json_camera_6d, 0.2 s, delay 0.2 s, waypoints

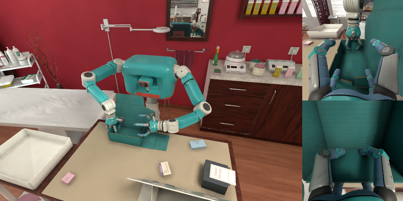R -263 207 1105, 3 83 56, -87 30 -39, 28, tips 0 -33 122, 32 0 122, 0 9 121, -9 0 121. L -71 158 1000, -94 3 34, 4 -98 20, 105, tips 0 60 123, 59 0 124, 0 -59 123, -60 0 123. Base. Camera 817, -4 -83 -56
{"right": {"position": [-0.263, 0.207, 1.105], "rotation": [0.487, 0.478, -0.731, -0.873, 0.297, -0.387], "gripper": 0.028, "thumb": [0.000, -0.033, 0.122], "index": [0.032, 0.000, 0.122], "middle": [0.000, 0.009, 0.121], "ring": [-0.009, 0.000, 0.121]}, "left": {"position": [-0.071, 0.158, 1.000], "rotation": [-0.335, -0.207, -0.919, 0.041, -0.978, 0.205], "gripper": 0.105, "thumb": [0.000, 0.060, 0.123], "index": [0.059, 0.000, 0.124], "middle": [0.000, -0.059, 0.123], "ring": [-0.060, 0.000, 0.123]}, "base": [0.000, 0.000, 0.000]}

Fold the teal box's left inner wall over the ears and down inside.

{"right": {"position": [-0.260, 0.208, 1.103], "rotation": [0.488, 0.476, -0.732, -0.872, 0.301, -0.386], "gripper": 0.000, "thumb": [0.000, -0.005, 0.110], "index": [-0.007, 0.000, 0.102], "middle": [0.000, -0.028, 0.089], "ring": [0.031, 0.000, 0.088]}, "left": {"position": [-0.070, 0.168, 1.007], "rotation": [-0.337, -0.198, -0.920, 0.041, -0.980, 0.196], "gripper": 0.119, "thumb": [0.000, 0.060, 0.123], "index": [0.059, 0.000, 0.123], "middle": [0.000, -0.073, 0.119], "ring": [-0.068, 0.000, 0.121]}, "base": [-0.001, 0.000, 0.000]}
